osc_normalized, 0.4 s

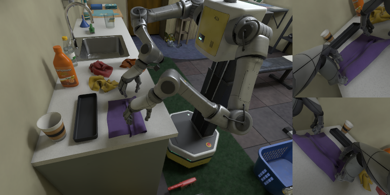R 616 134 987, 2 1 -100, 98 22 2, 50, tips 13 18 134, 25 84 135, 6 84 136, -11 84 131. L 620 317 984, 1 -1 -100, -98 22 -1, 55, tips 13 -15 134, 25 -87 135, 7 -87 135, -11 -87 131. Base. Camera 727 755 1505, -23 -72 -66, -96 28 3

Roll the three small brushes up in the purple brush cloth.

[-0.006, -0.243, 0.045, 0.039, -0.104, 0.139, 0.04, 0.000, 0.000, 0.000, 0.000, 0.000, 0.000, 0.000, 0.000, 0.000, 0.000, 0.000, 0.000, -0.017, -0.136, 0.010, -0.003, -0.041, 0.097, -0.11, 0.000, 0.000, 0.000, 0.000, 0.000, 0.000, 0.000, 0.000, 0.000, 0.000, 0.000, 0.000, 0.000, 0.000, 0.000]
